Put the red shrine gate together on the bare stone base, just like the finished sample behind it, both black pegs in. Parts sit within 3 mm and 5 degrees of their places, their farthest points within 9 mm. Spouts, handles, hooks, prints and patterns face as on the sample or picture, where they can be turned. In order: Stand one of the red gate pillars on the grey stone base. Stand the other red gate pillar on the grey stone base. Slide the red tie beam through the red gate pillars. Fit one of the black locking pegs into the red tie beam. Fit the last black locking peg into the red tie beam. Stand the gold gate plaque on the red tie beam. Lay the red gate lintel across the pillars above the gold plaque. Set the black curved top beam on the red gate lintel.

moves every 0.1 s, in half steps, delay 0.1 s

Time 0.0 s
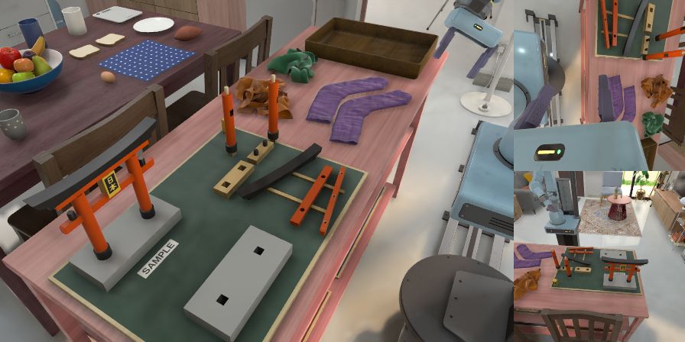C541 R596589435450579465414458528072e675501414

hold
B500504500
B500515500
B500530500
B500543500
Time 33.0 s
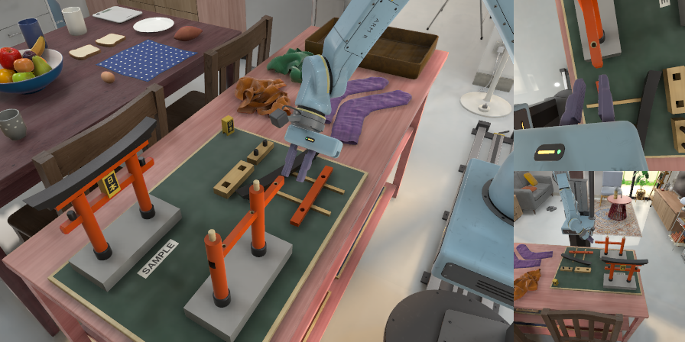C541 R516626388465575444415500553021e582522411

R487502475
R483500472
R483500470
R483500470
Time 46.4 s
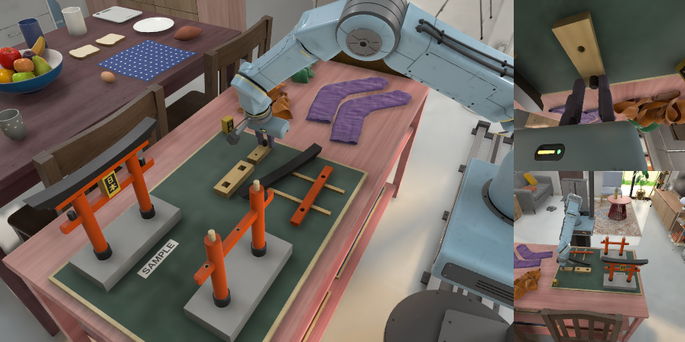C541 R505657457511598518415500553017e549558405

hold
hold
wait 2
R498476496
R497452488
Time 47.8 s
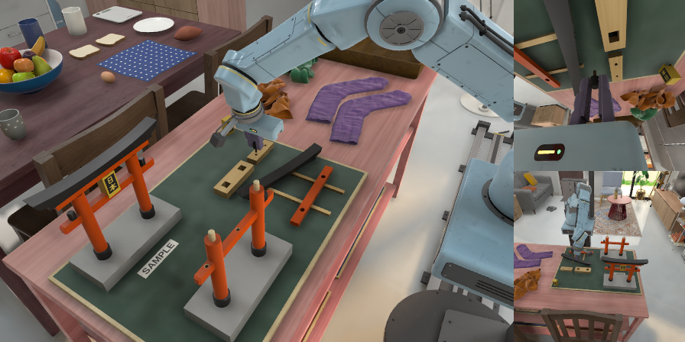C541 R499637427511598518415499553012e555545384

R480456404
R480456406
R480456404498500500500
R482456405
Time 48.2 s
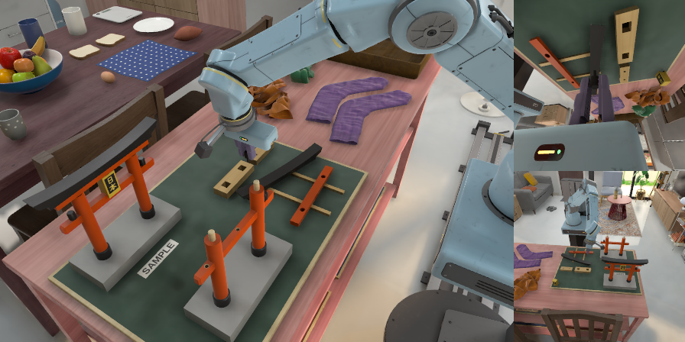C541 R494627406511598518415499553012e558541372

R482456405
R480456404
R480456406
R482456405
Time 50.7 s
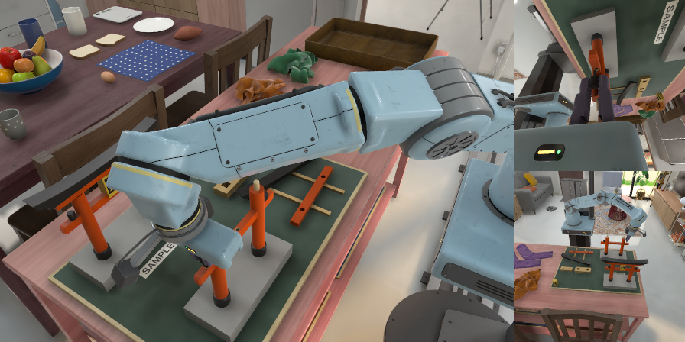C541 R480616334510598517415499553012e554562344

R503508506498500502500
R500508504
R500510500
R500512500
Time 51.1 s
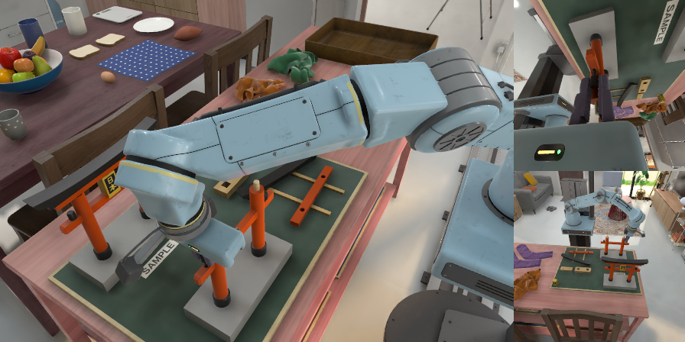C541 R480618336508598516415499553012e556559344

R500512500
R500518500
R500522500
R500518500
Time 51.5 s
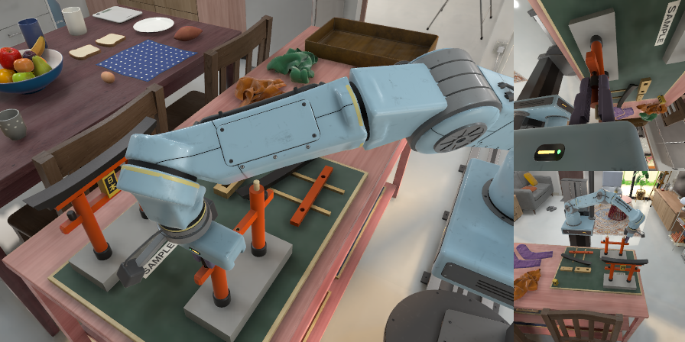C541 R480620336508598516415498553012e556560344

R500520502
R500522502
hold
hold
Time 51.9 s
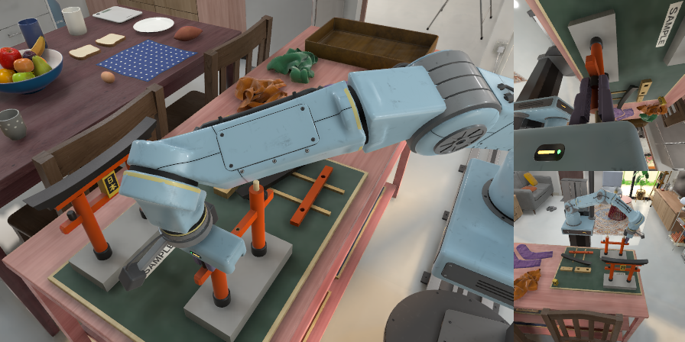C541 R480621336508598516415498553012e555560343

R500506500
R500504500
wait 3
R500508500
R500514502
R500518502
R500518500
hold
R500514502
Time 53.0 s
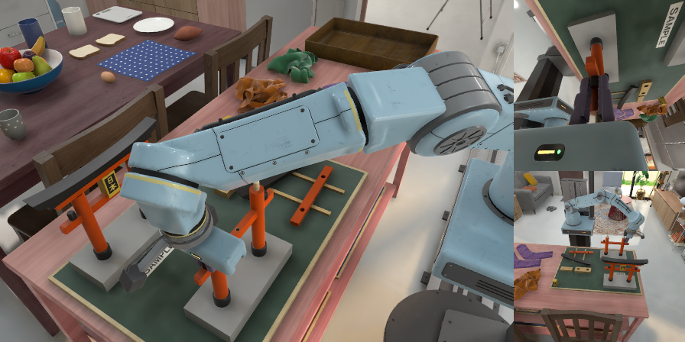C541 R480622335508598516415498553012e555560343

R500510502
R500504500
R500502500
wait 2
R500502502500502500513
hold
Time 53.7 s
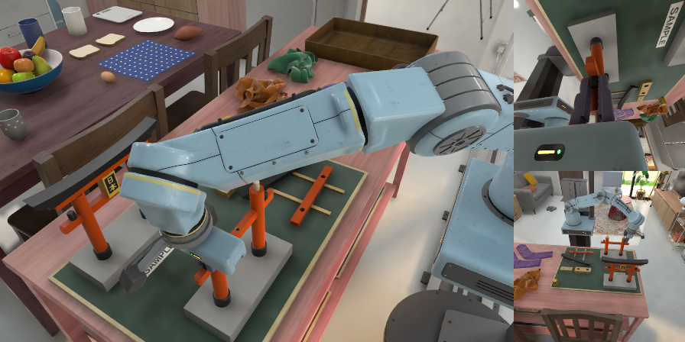C541 R480622336508598516415498553012e555560343

hold
hold
hold
hold
R493482495
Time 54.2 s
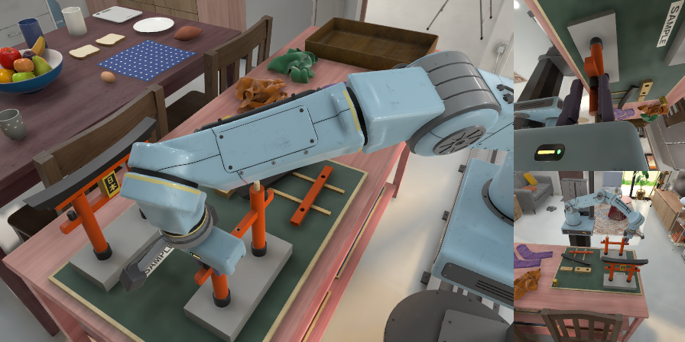C541 R480622336508598516416498554025e555560343

R487460491498500500505
R485430492496500502500
R489412495494502503509
R496418521490504505500
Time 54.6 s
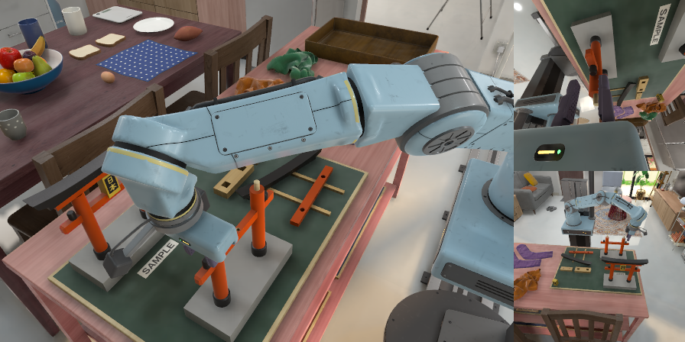C541 R478611334507599514416499554032e554561345

R498438555487506509500
R503468584485506510500
R504498598487506509500
R501516604487506509500
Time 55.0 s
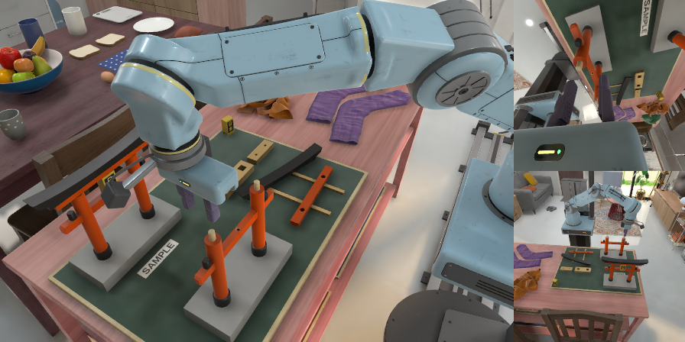C541 R478600347502600504418499557034e557550353

R503520602489506507503
R503526600489506507503
R503528600489504507500
R503528602491504509500
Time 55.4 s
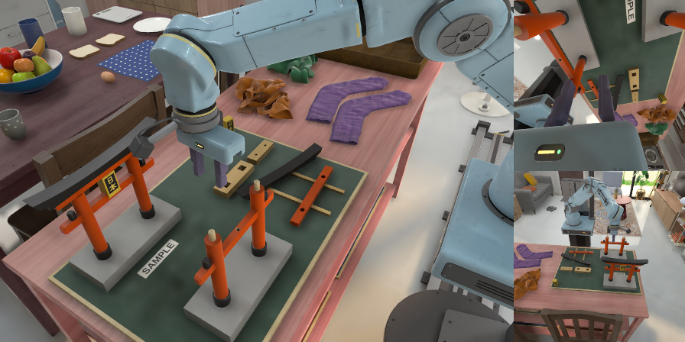C541 R479606370496600495421500561037e561540364

R501528602491506509500
R503530602489506507500
R503528604489504507500
R503528604491504509500
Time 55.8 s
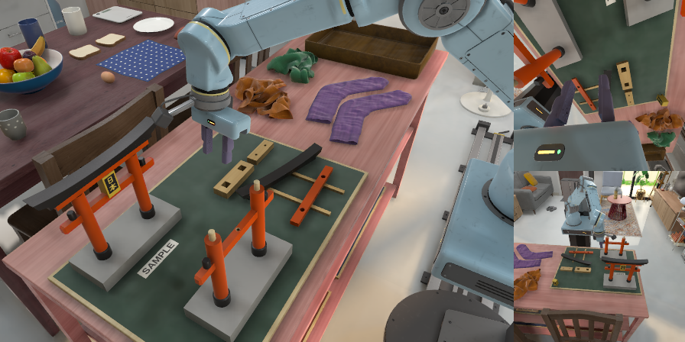C541 R479612392489599488423500564037e561537377

R503528602491506509500
R503530602491506509500
R501528600491504509500
R501528602491504509500
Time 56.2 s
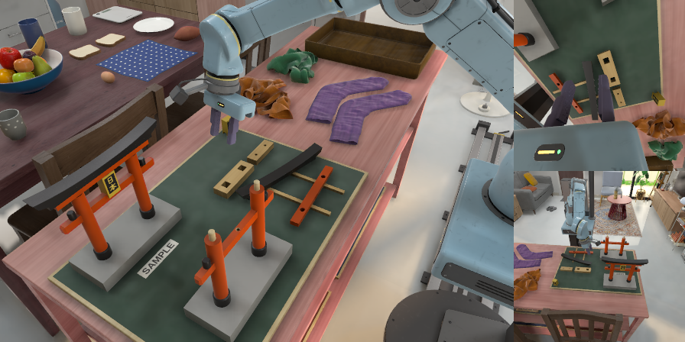C541 R480618414482597481425499567037e560539392

R501528604489504509500
R503528604489506509500
R503528602491506509500
R503528602491504509500
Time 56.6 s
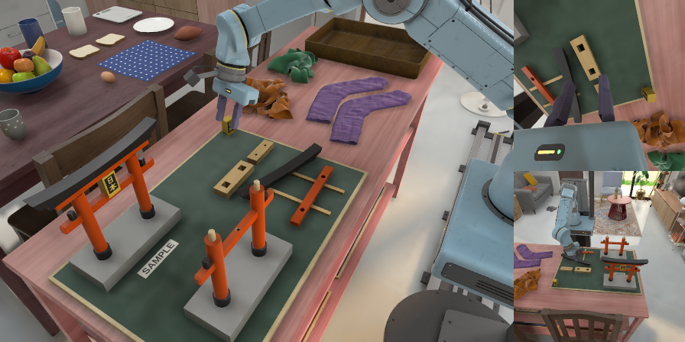C541 R481624437475594475428500569037e558545409

R501528602491504509500
R501528604491506509500
R503528602491506509500
R503530602491504511500
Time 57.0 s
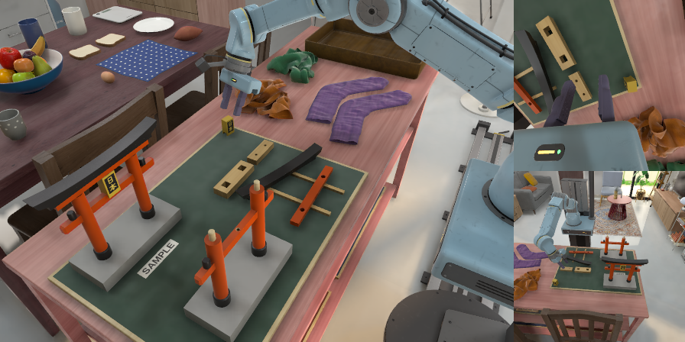C541 R481630459468590469431500572037e559555426

R503530600491504511500
R500534591491504509500
R496540573493504507500
R490546535
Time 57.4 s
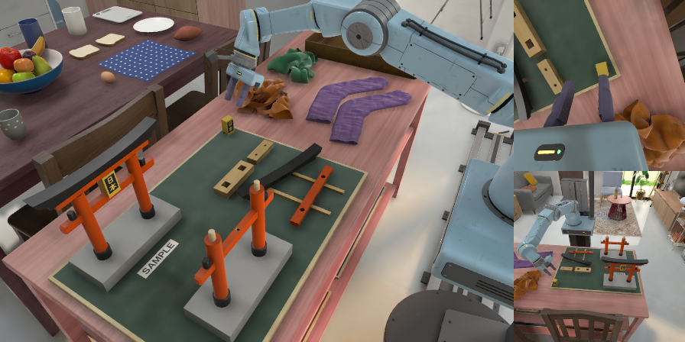C541 R482637480462585464433501574037e560574443

R489544507
R491526495500500502500
hold
R500500500
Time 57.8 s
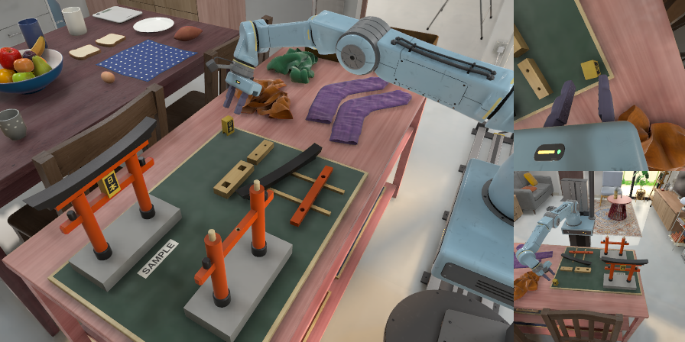C541 R480645482460584464433500574037e560587447

hold
hold
hold
R495514494500500500497
R491528489502500500500
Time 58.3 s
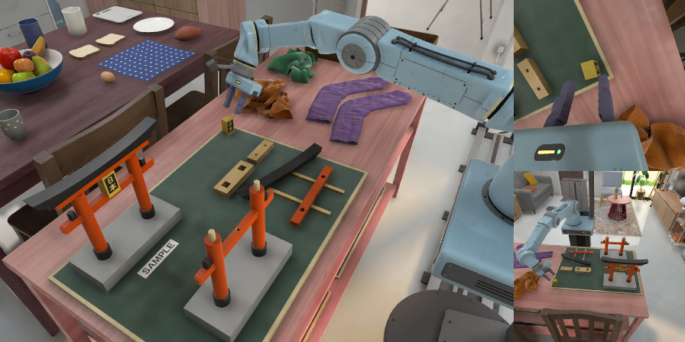C541 R480645482460584464433500574037e560586447

R488534485502500500496
R491530487502498500496
R493526489
R495518490500500500500
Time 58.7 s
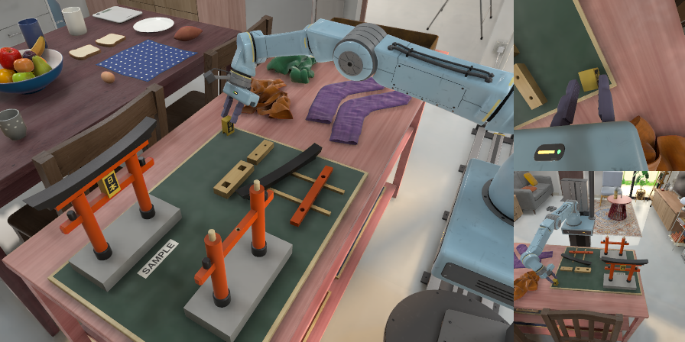C541 R478652479461585465432499574030e558590445

R499508494
hold
hold
R500500500500500500470
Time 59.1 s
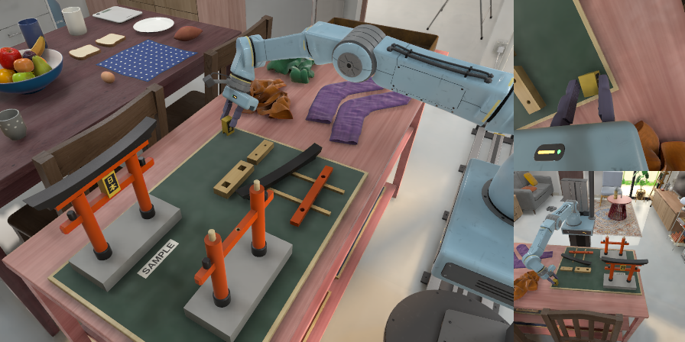C541 R478654478460585465433499574030e558590445

hold
hold
hold
hold
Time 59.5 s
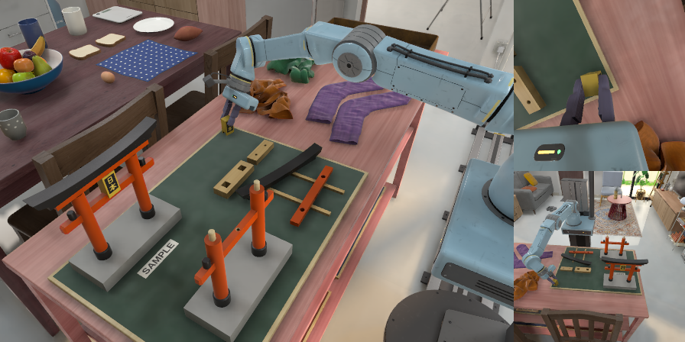C541 R478654478460585465433499574020e558590445

hold
R500474498
R501448490
R500444462500498500500
R499458434500496498500
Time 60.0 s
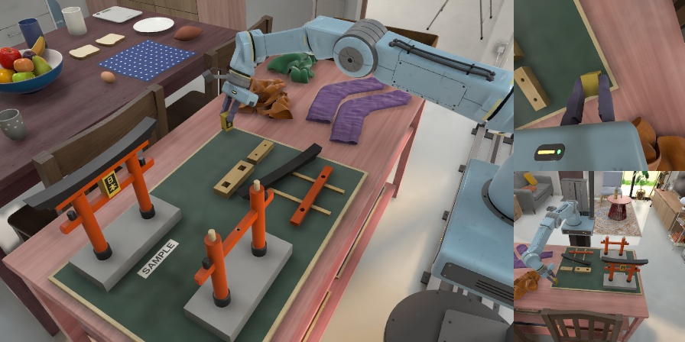C541 R478648477460585465433499574020e558585444

R501466411500494498500
R503464399500494500500
R503464393500494500500
R501466391500492498500
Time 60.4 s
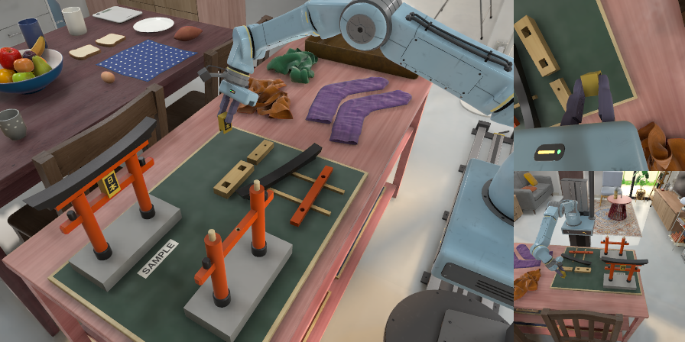C541 R478640460462585463430499571020e558565433

R501468393500492498500
R501466393500494500500
R501466393500494500500
R501466393500492500500
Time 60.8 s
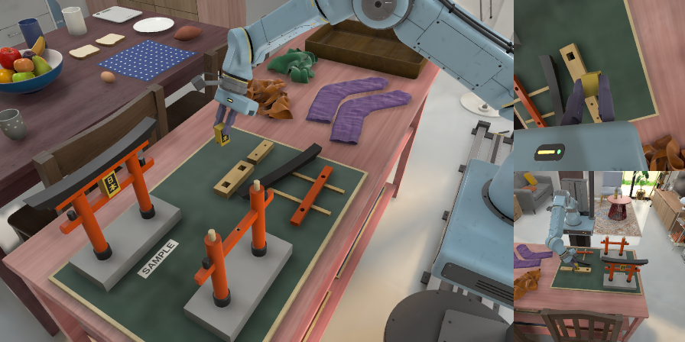C541 R478632436464585462427499568020e559550420

R501466393500494500500
R503466393500494500500
R503466393500494498500
R503466393498492498500
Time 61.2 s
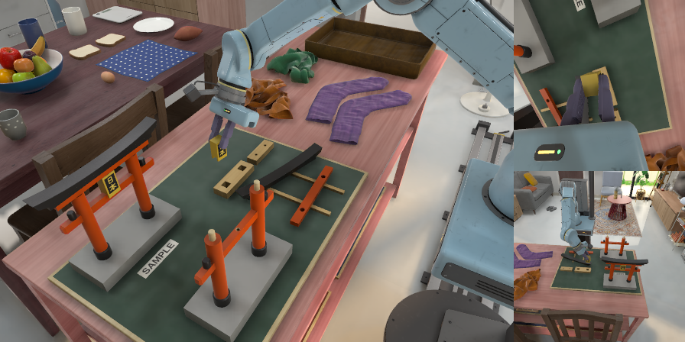C541 R478625413465585460423499564020e561541407

R505466393500492500500
R509466394500494500500
R513466394500494500500
R515466396500492500500
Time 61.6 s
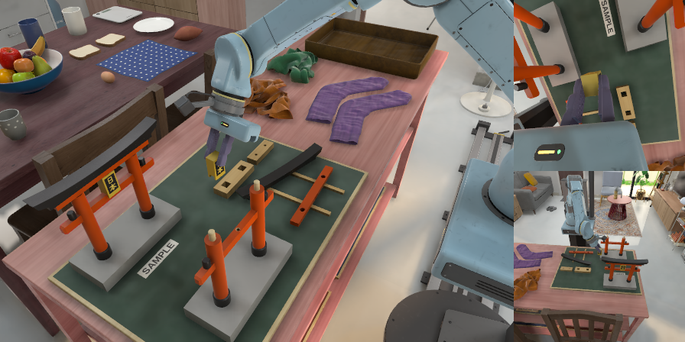C541 R479618389468585458420499560020e564534395

R523466395500492500500
R532468400500494500500
R538470405498494500500
R541476413498494500500
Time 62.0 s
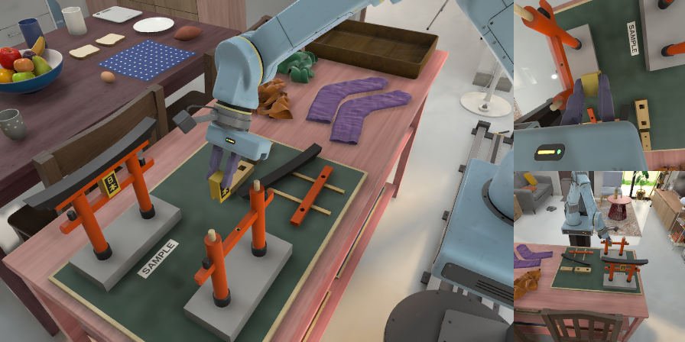C541 R483610367470585457417499556020e570527383

R534496438500496500500
R518520466
R505524487500498498500
R502514496
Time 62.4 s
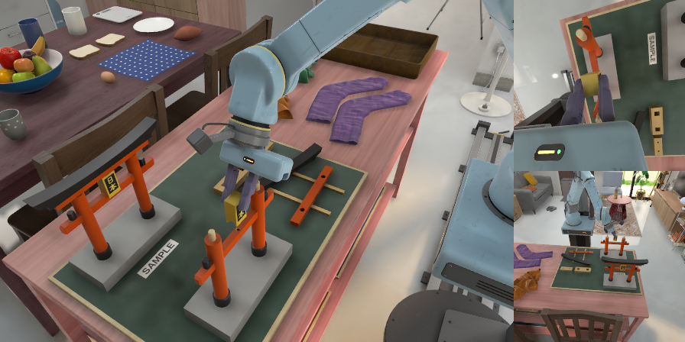C541 R490609353471585455416499554020e575523378

hold
R500500502
hold
hold
hold
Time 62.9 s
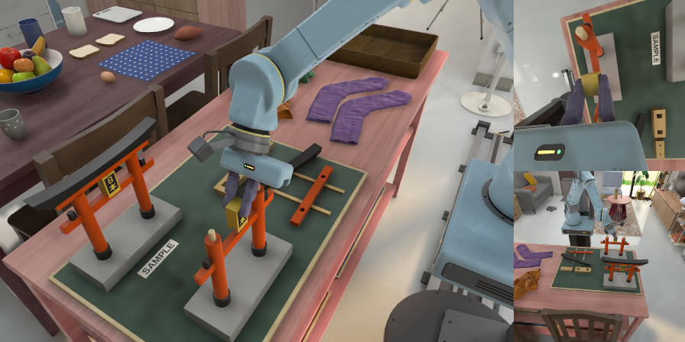C541 R490611353472585455415500553020e574524378

R500504500
R500508500
R500510502498502502500
R500510502
R500512502
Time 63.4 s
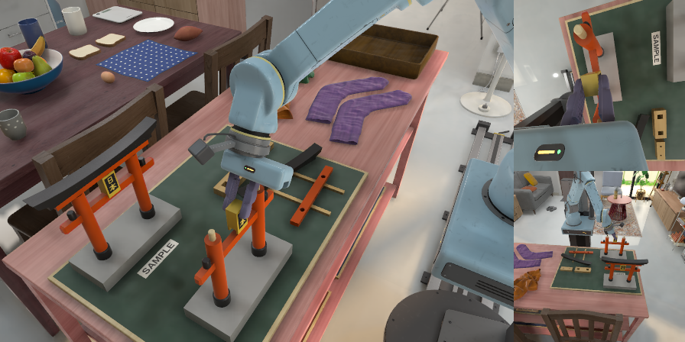C541 R490612353471584455415500553020e573524378

R500514500
R500512500
R500510500
R500508500
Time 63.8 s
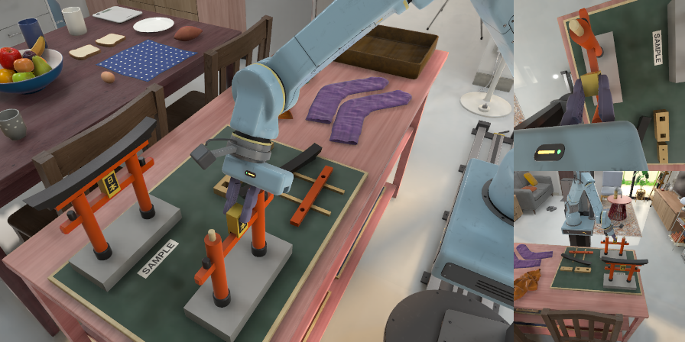C541 R490615353471584455416499554020e572525379

hold
hold
hold
R500502500500500500518
hold
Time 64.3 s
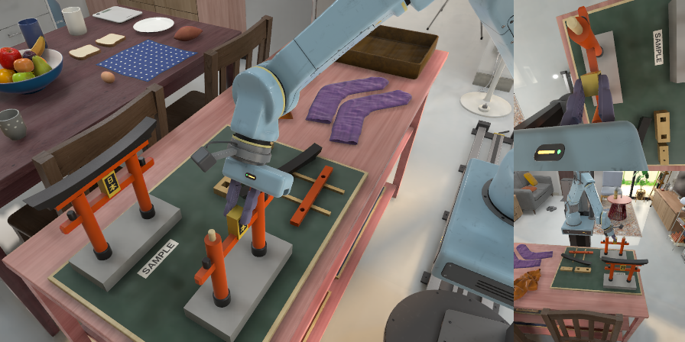C541 R490616353471584455416499554020e572526379

hold
hold
hold
hold
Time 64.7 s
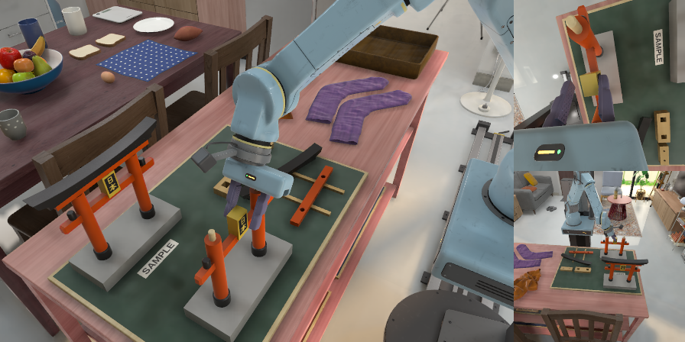C541 R490616353471584455416499554038e572526379

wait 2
R496496504
R493490509
R498470514
R506448519500498500497
R522430538498498500500
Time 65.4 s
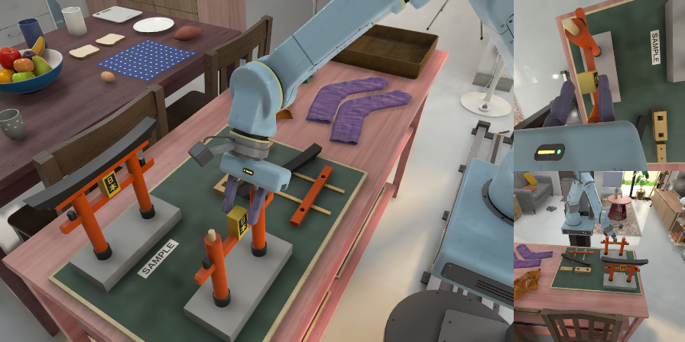C541 R489613355471584455416499554038e573525379

R536434558496500502500
R552464575496498502500
R559504580496498502500
R557536580494498503500
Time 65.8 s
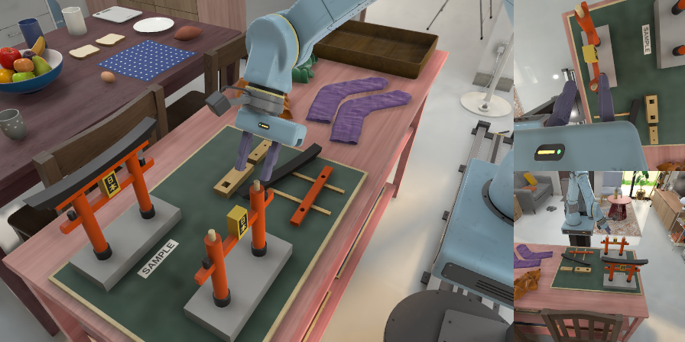C541 R497601366470583453415499553035e583517385

R557552578494498503500
R552560575496498502500
R550564571496498502500
R550568571496498502500
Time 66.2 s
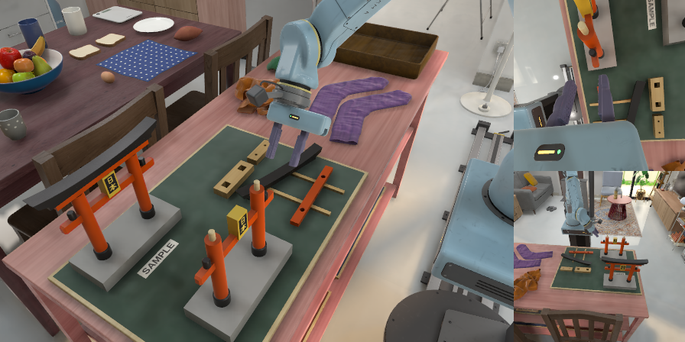C541 R509611383469580449414499551035e586516396

R550570571496498502500
R547568567496498502500
R550570569496500502500
R550570569494500503500
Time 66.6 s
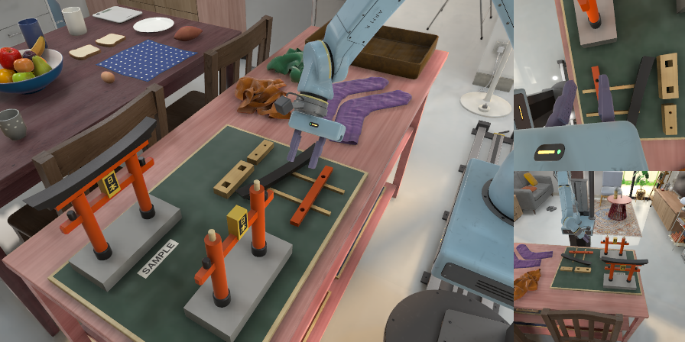C541 R520626398468578446413499550035e583521409

R547570565
R540570558496498500500
R531566543
R514562519
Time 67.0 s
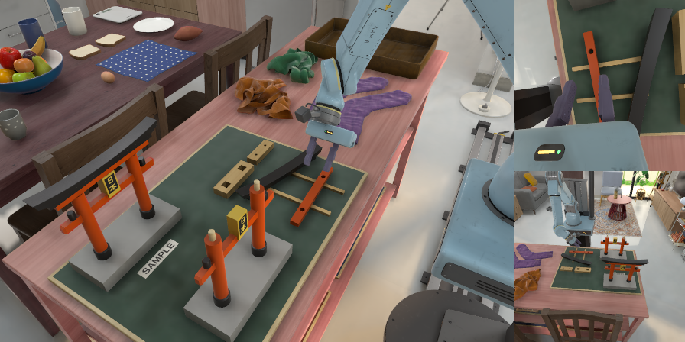C541 R531641412467576443413500549035e580529425

R499548494500500500500
R497528490
R500510496
hold
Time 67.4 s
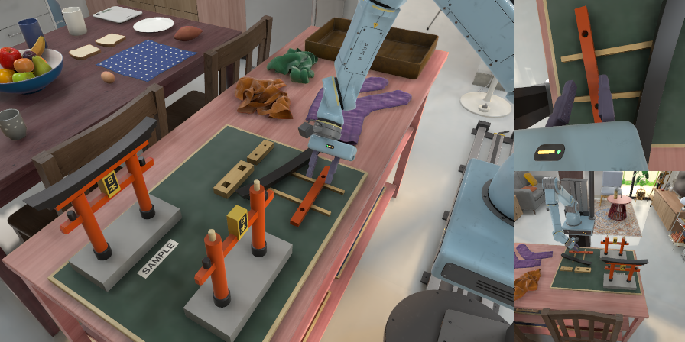C541 R532652413468575443413500549035e576537431

hold
hold
hold
R495512492500500500497
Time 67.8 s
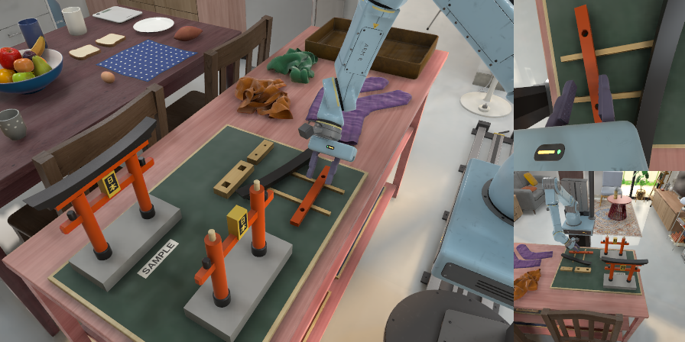C541 R532652413468575443413500549035e576537431

R492524483
R490528479500498500496
R494526483500498500497
R497520486
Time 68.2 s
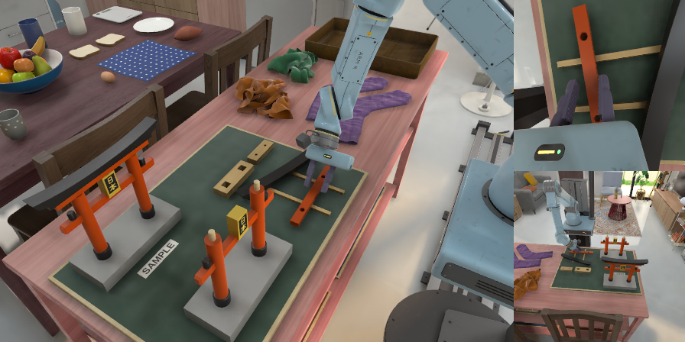C541 R531656410468575442412500548030e573540431

R499514488
R499506492
R500502496
hold
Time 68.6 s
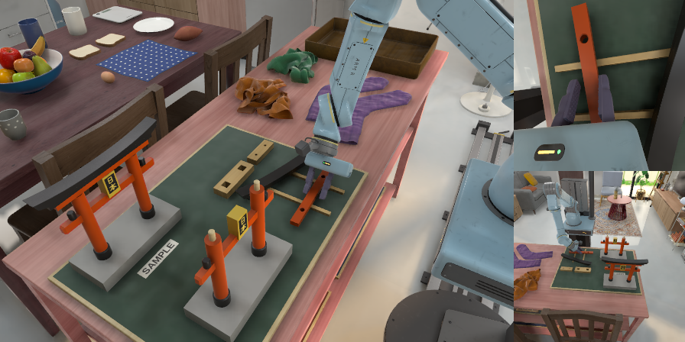C541 R530659408468575442412500548029e571543432

hold
R500500500500500500471
hold
hold
hold
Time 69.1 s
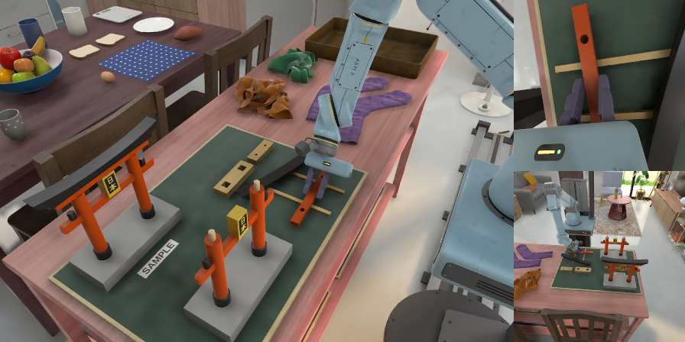C541 R530659408468575442412500548020e571543432

hold
hold
R500474500
R499448492
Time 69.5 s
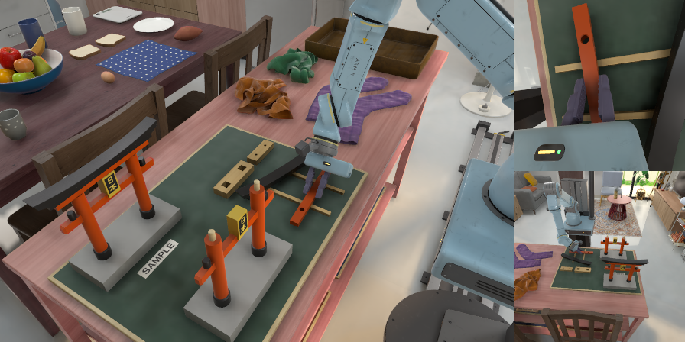C541 R530659408468575442412500548019e571543432

R495434468
R486436441500502500500
R482436423
R481436418
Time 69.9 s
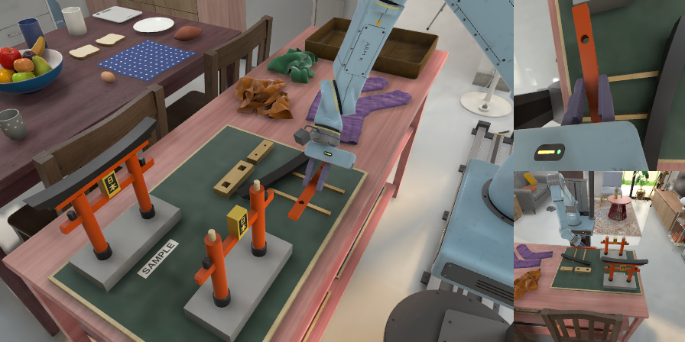C541 R528645399467575443413500549019e575532423

R481436414
R481438414500502500500
R481436414
R479436416
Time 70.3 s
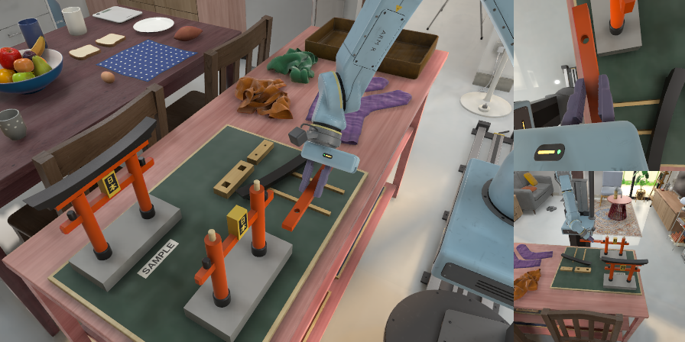C541 R524631380467575443414500550019e580522408

R473436418500502500500
R467434419
R460434426498502500500
R449436435
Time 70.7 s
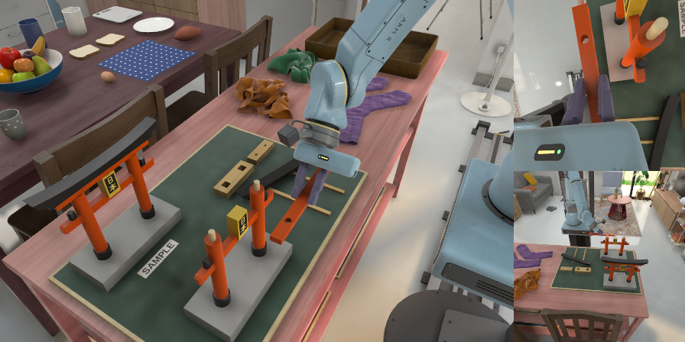C541 R517617363466576444414500551019e586516394

R431440453500502500500
R419448474
R413458491
R413470499500502500500
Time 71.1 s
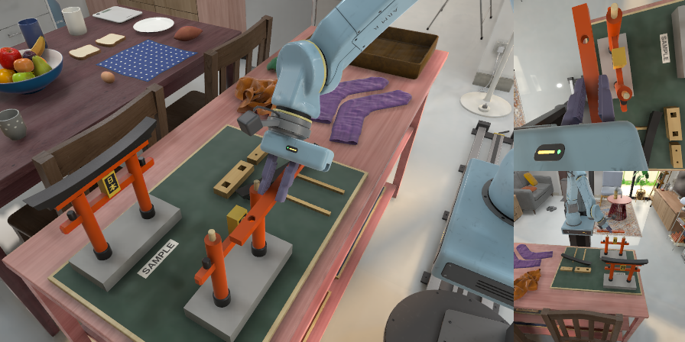C541 R502604354466576444415500552019e585515387

R435492493
R462510486
R483512488
hold
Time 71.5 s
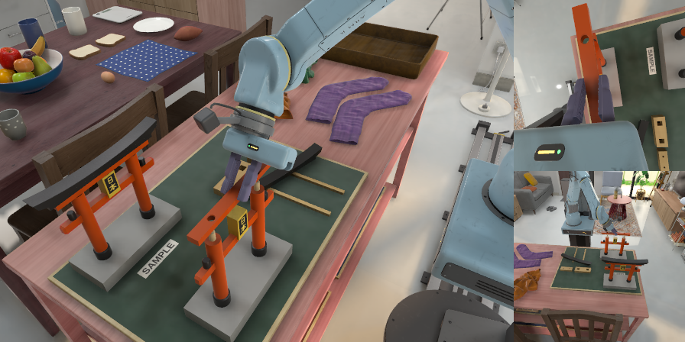C541 R490603352465576445415500553019e577521384

R500500500
hold
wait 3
R502504500
R502508500498500500500
